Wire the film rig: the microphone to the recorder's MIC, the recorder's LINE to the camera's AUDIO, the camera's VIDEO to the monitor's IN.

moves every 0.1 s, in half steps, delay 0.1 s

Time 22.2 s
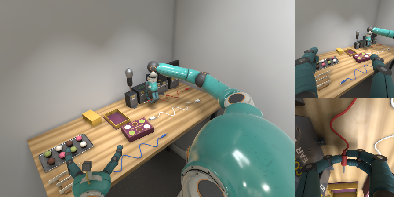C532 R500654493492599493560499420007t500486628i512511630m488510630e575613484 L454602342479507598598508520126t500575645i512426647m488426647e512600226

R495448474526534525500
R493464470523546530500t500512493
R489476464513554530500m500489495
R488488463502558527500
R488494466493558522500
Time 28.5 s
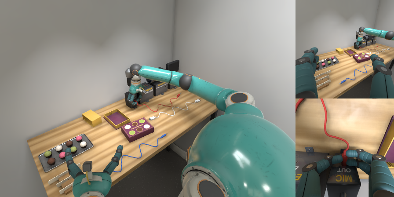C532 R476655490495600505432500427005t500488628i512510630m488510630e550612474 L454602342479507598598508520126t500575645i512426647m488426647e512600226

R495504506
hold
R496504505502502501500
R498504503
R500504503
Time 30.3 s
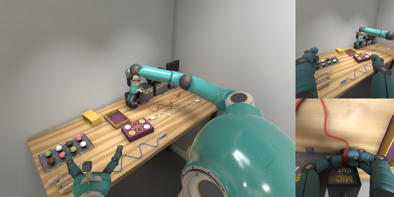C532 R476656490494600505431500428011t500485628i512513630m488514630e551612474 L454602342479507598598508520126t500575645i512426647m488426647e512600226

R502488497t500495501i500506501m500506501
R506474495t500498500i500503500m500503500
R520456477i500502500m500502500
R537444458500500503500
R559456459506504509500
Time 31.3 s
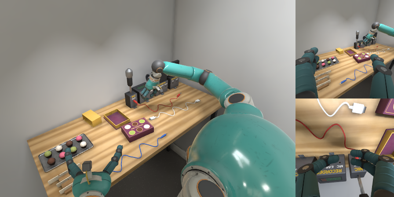C532 R499643486475594524423495437024t500479629i512520630m488520630e579611485 L454602342479507598598508520126t500575645i512426647m488426647e512600226

R566502542524534538500
R561502541520536540500
R561502541512540537500
R563502543505544534500
R562502547494546528500
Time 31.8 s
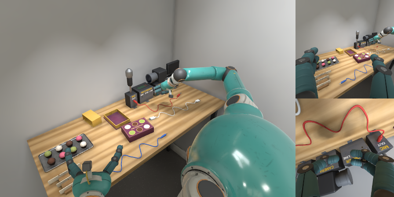C532 R516642498458574552410474464024t500479629i512520630m488520630e611607484 L454602342479507598598508520126t500575645i512426647m488426647e512600226

R561500549483548520500
R560498550473548510500
R558498549464544501500
R557498551460542493500
R557498551458540486500
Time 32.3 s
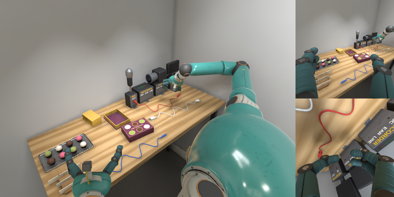C532 R533642512473582551408462512024t500479629i512520630m488520630e623597479 L454602342479507598598508520126t500575645i512426647m488426647e512600226

R556502552456534482500
R556508552456530479500
R552526547458526479500
R545546539461520478500
R531560526475514484500
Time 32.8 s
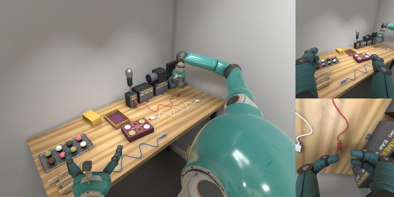C532 R548646524500599517413491549024t500479629i512520630m488520630e615603482 L454602342479507598598508520126t500575645i512426647m488426647e512600226

R516566512490508493500e489518504
R508554506
R503530502
R500516500
hold
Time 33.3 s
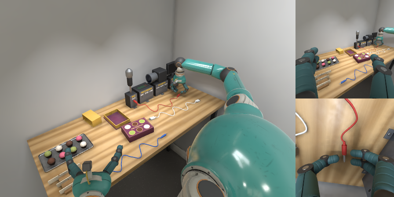C532 R552660527506599509415500553024t500479629i512520630m488520630e612608483 L454602342479507598598508521126t500575645i512426647m488426647e512600226

hold
hold
R500500500500502500500
R498502496500504500500
R496506492500504500500
R496506492500504500500
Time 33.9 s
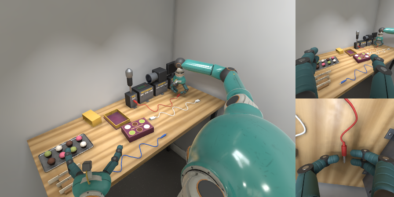C532 R551660526506599509416500555024t500479629i512520630m488520630e612608483 L454602342479507598598508520126t500575645i512426647m488426647e512600226

R495506494500504500500
R496508495500504500500
R498510493500504500500
R499508494
R498508496500502500500
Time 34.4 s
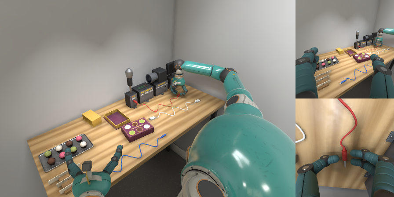C532 R550662524506599509418500558024t500479629i512520630m488520630e612609483 L454602342479507598598508520126t500575645i512426647m488426647e512600226

R498510499
R500512500
R500510500
R500510500
R500510500
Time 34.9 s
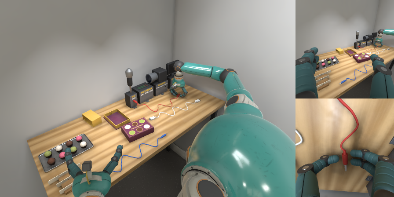C532 R550665524506599509419500559024t500479629i512520630m488520630e612610483 L454602342479507598598508520126t500575645i512426647m488426647e512600226

R500510500
R500512500
R500500500
hold
Ri500500501
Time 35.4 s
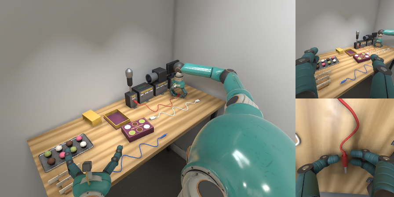C532 R550666524506599509419500559024t500479629i512520630m488520630e612611483 L454602342479507598598508521126t500575645i512426647m488426647e512600226

hold
Ri500501501
Ri500501501
Rt500502500i500499501m500499500
Rt500505500i500496501m500495500
hold
R503502500t500504500i500495500m500495500
Rt500503500i500495500m500495500
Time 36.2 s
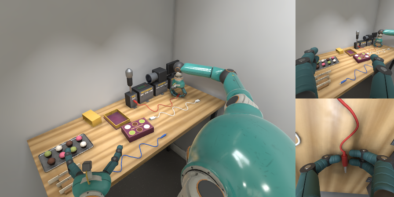C532 R550666524506599509419500559015t500483629i512516630m488516630e612611483 L454602342479507598598508520126t500575645i512426647m488426647e512600226

Ri500495500m500495500
Rt500503500i500496500m500495500
Rt500501500i500496501m500498500
Rt500498500i500496501m500501500
Rt500500499i500501500m500499499
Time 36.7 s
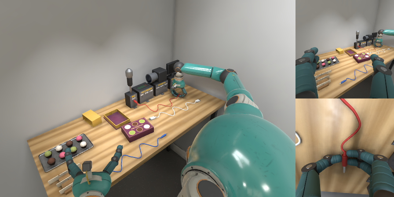C532 R550666524506599509419500559009t500485630i512511630m488512631e612611483 L454602342479507598598508520126t500575645i512426647m488426647e512600226

Rt500503498i500500499m500497498
Rt500506497i500499498m500495498
Rt500506497i500497499
R500498500i500497499
R500494500m500495498
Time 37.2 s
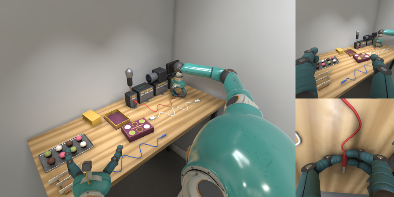C532 R550666524506599509419500559007t500486628i512511630m488512630e612611483 L454602342479507598598508520126t500575645i512426647m488426647e512600226

R499490502i500496499
R499486502
R500482500
R500478500
R500478500
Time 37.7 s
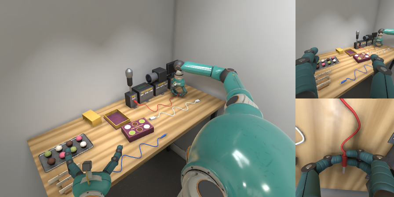C532 R550662524506599509419500559007t500486629i512510630m488511630e612610483 L454602342479507598598508520126t500575645i512426647m488426647e512600226

R500480500
R500486500
hold
hold
R500492500
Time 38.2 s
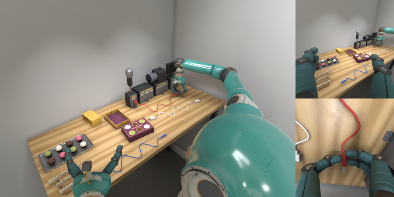C532 R550659524506599509419500558007t500486629i512510630m488511630e612608483 L454602342479507598598508520126t500575645i512426647m488426647e512600226

R498480499t500510495i500493496m500491496
R498456499500498500500t500515491i500488493m500486493
R500436500503496502500t500517489i500486491m500485491
R501424498518494509500t500517489m500484491
R499422494535490517500i500486492
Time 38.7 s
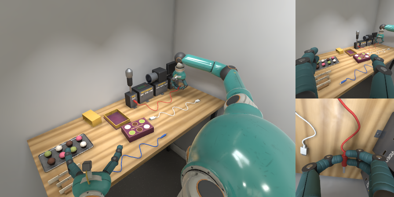C532 R550648524504599512418497557005t500488628i512509630m488511631e611605483 L454602343479507598598508520126t500575645i512426647m488426647e512600226

R492428484544484521500
R480438473547480521500
R467456460544474518500
R455472451540468513500
R447488445535462507500
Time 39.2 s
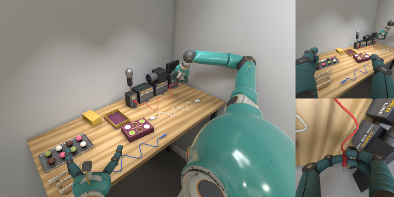C532 R544631518482585549413463532005t500488629i512509630m488511631e627589475 L454602342479507598598508520126t500575645i512426647m488426647e512600226

R447498445531458498500
R448502446527454490500
R447502447524452485500
R447500450517452480500e465542526
R447498450509452474500e452548531
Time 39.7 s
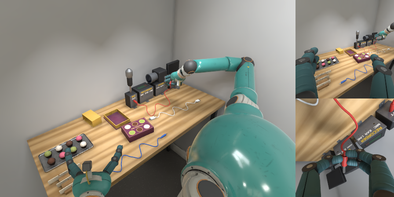C532 R528630502462573558407469478005t500488629i512509630m488511631e624593478 L454602342479507598598508520126t500575645i512426647m488426647e512600226

R446498452502454471500e433548532
R446500452497456470500
R443504452493458470500
R439508454487460468500
R437522467481466466500
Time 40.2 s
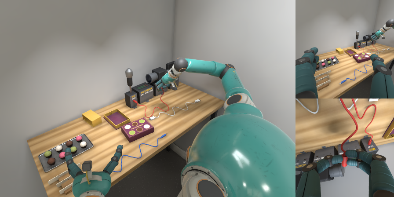C532 R515631489463584541417490445005t500488629i512509630m488511631e608603484 L454602342479507598598508521126t500575645i512426647m488426647e512600226

R439538484475472464500
R449554504471480463500
R459564521469484464500
R466570532475490474500
R469570534485494484500
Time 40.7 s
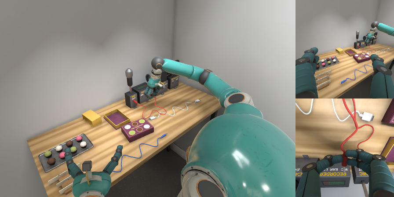C532 R501644488489599510430499429005t500488629i512509630m488511631e580611485 L454602342479507598598508521126t500575645i512426647m488426647e512600226

R480552527494498491500
R488530516500500497500
R495512506
hold
hold
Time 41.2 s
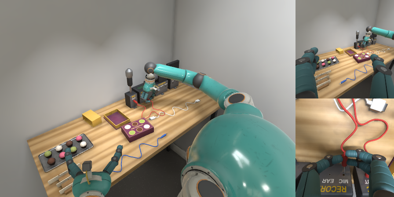C532 R497654493495600505431500428005t500488629i512509630m488511631e572615483 L454602342479507598598508520126t500575645i512426647m488426647e512600226

hold
R499502502
R496504505
R495506506
R494504505
R494504505
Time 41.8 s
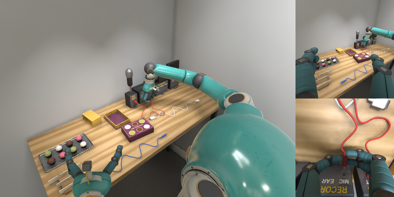C532 R496655494494600505431500428005t500488629i512509630m488511631e571615483 L454602342479507598598508520126t500575645i512426647m488426647e512600226

R494504508502498501500
R494504508
R494502508500500500500
R494500508
R494500508
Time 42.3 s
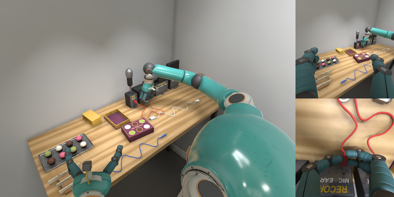C532 R495656496494600506431500427005t500488629i512509630m488511631e570616482 L454602342479507598598508520126t500575645i512426647m488426647e512600226

R494500508
R491500508
R491500508
R494500508
R493500510
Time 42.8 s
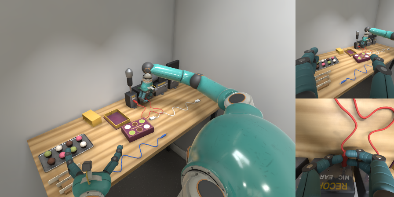C532 R493656497494600506431500427005t500488629i512509630m488510631e568615482 L454602342479507598598508520126t500575645i512426647m488426647e512600226

R499500502
R501502498
hold
hold
hold
hold
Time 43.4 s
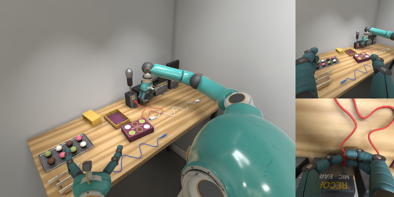C532 R493656498494600506431500427005t500488629i512509630m488510631e567615482 L454602342479507598598508520126t500575645i512426647m488426647e512600226

hold
Rt500519487i500484490m500483490
hold
R498502503
R495502506
R492502511
R489502514
R488502516
R488502513
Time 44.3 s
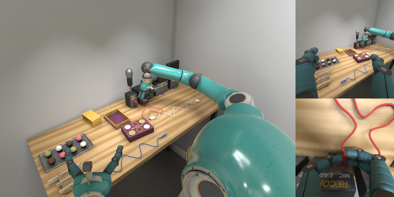C532 R492656499494600505431500427005t500488628i512509630m488511631e566615481 L454602342479507598598508520126t500575645i512426647m488426647e512600226

R486502515
R486504519
R484504521
R482504524
R484504521
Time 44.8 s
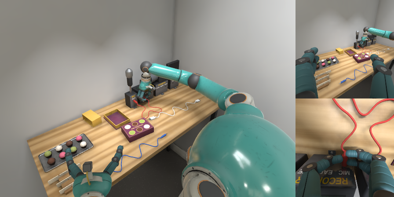C532 R490655501494600505431500427005t500488628i512510630m488511631e563614480 L454602342479507598598508521126t500575645i512426647m488426647e512600226

R487506518
R486506519
R482506524
R480506527
R498504503
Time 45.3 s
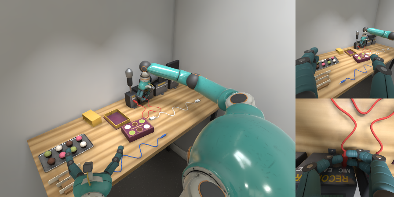C532 R489655501495600505432500427005t500488628i512510630m488511630e562614480 L455602342479506598598508520126t500575645i512426647m488426647e512600226

hold
hold
hold
hold
hold
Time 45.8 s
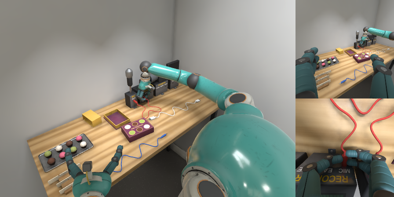C532 R490655501494600506431500427005t500488628i512509630m488511631e563614480 L454602342479507598598508521126t500575645i512426647m488426647e512600226

R498504503
R499504502
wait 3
R500504500
R501504498
hold
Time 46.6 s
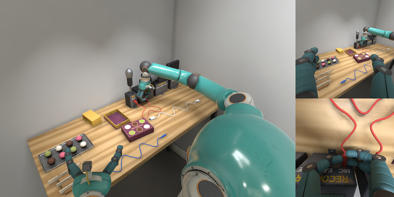C532 R490655501494600506431500427005t500488628i512509630m488511631e563614480 L454602342479507598598508520126t500575645i512426647m488426647e512600226

hold
R499504502
R498504503t500513492i500490494m500488493
Rt500501498i500501498m500499498
Rt500493501i500509500m500507500
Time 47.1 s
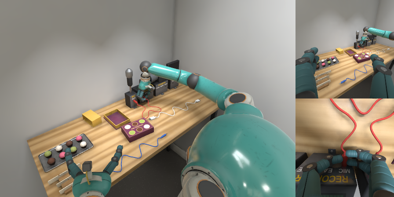C532 R490655501494600505431500427005t500488629i512510630m488511631e563614480 L454602342479507598598508520126t500575645i512426647m488426647e512600226

R499504502t500492502i500510501m500509500
R501500498t500491502i500510501m500509500
R502488497t500495501i500505501m500505500
R505476494t500499500i500501500m500501500
R517458478
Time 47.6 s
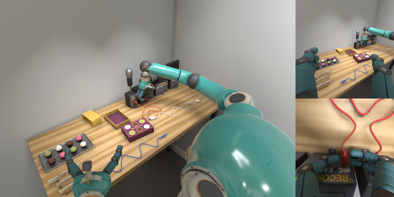C532 R490654501494600506431500427024t500479630i512520631m488520630e564614480 L454602342479507598598508520126t500575645i512426647m488426647e512600226

R533446460502500501500
R545452441506506509500
R550470427512512517500t500502500i500498500m500498500e584482521
R545486421516520525500t500503499e585480517
R535494417514528531500t500502500e573492510
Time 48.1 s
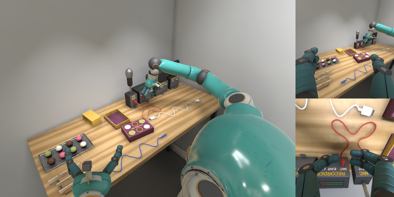C532 R501643485483597517425498434020t500481630i512519631m488518630e581610485 L454602342479507598598508520126t500575645i512426647m488426647e512600226

R527498418507536533500t500503498i500498499m500499499
R521500423500540533500t500499500i500499500m500499500
R517500430488544529500t500499500
R515500434480548523500m500500501
R514502438474552515500
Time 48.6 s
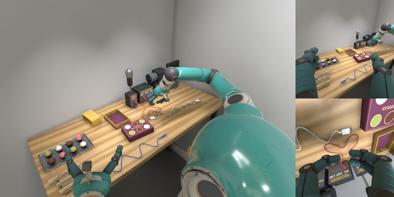C532 R506643467466590526410477463018t500481629i512517630m488517630e589611486 L454602342479507598598508520126t500575645i512426647m488426647e512600226

R511502443471552508500
R510500447469552502500e471496498
R511498446468552496500e467482497
R511498446469552492500e465474496
R511500446472552487500e459470494
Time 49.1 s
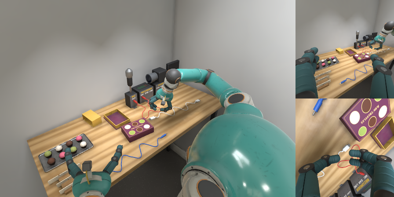C532 R510643451473595517406470516019t500481629i512517630m488517631e582611485 L454602342479507598598508521126t500575645i512426647m488426647e512600226

R511500443476552482500e453462492
R510500440478550479500e450454487
R511502433484548478500e445456483
R513510427490546477500e438460479
R515532431496540479500e440488480
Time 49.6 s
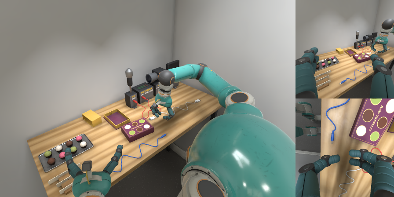C532 R514643434496600507422493562019t500481629i512517630m488517631e570600482 L454602342479507598598508521126t500575645i512426647m488426647e512600226

R513552440499532484500e446516482
R510562460499520492500e467532490
R505562484500510497500e488536499
R501546496e497526500
R501528498
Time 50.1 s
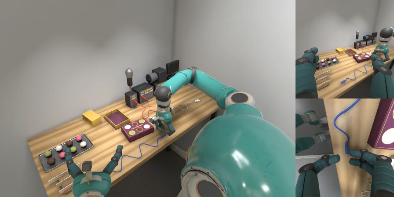C532 R516658423507600506436500577019t500481629i512517630m488517631e558605478 L454602343479507598598508520126t500575645i512426647m488426647e512600226

R500512500
hold
hold
hold
R496502499
R493506500
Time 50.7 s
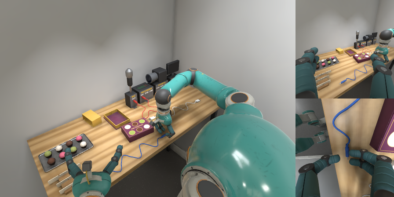C532 R516660423507600506436500577019t500481629i512517630m488517631e558606478 L454602342479507598598508520126t500575645i512426647m488426647e512600226

R491506498500498500500
R491506498
R493506500
R493508500500498500500
R494508498
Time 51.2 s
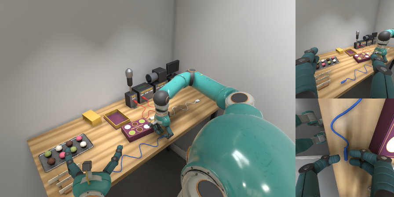C532 R514662423507600506435500576019t500481629i512517630m488517631e556607478 L454602342479507598598508520126t500575645i512426647m488426647e512600226

R496508499
R497510500
R500510500
R500510500
R500510500
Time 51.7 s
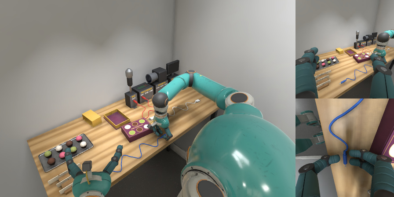C532 R513664422507600506435500576019t500481629i512517630m488517631e556609477 L454602342479507598598508520126t500575645i512426647m488426647e512600226

R500512500
R500512500
R500510500
R500498500i500501501
R501498498
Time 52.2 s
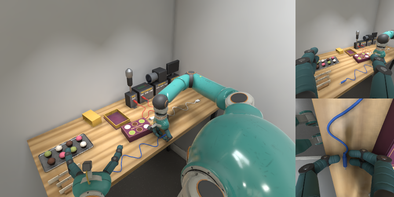C532 R513666422506600506435500576018t500481629i512517629m488517631e556610477 L454602342479507598598508520126t500575645i512426647m488426647e512600226

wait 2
R500500500
hold
Rt500505500i500495500m500495499
hold
Rm500495500
Rt500503500i500495500m500495500
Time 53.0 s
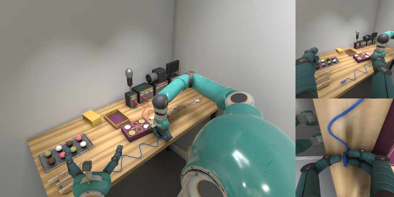C532 R513666422507600506435500576011t500485629i512514630m488514630e556610477 L454602342479507598598508520126t500575645i512426647m488426647e512600226

Rt500503500i500495500m500496500
Rt500503500m500495500
Rt500498500i500495500m500499500
Ri500495500m500501500
Ri500495500
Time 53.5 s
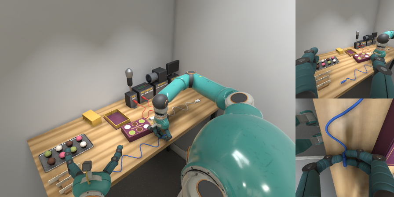C532 R513666422507600506435500576007t500486630i512509631m488510631e556610477 L454602342479507598598508520126t500575645i512426647m488426647e512600226

Ri500494500m500501500
Ri500495500
Ri500494500
Rt500503499i500499499m500498499
Rt500506498i500498498m500496499
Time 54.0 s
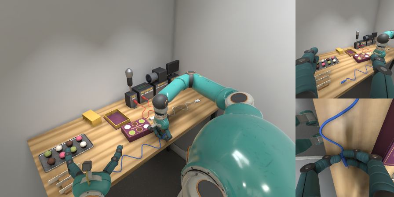C532 R513666422507600506435500576006t500484630i512503631m488511631e556610477 L454602342479507598598508520126t500575645i512426647m488426647e512600226

hold
R500498500i500497498m500496498
R500494500t500505498
R500488500t500504498i500497498
R500484500m500497498
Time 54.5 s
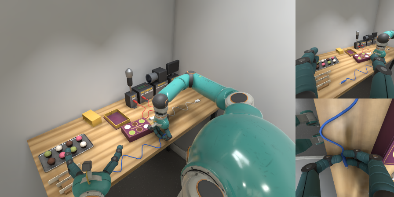C532 R513665422507600506435500576004t500486629i512504631m488511631e556609477 L454602342479507598598508520126t500575645i512426647m488426647e512600226

R500480500
R500478500t500503499
R500478500
R500484500
R500492500
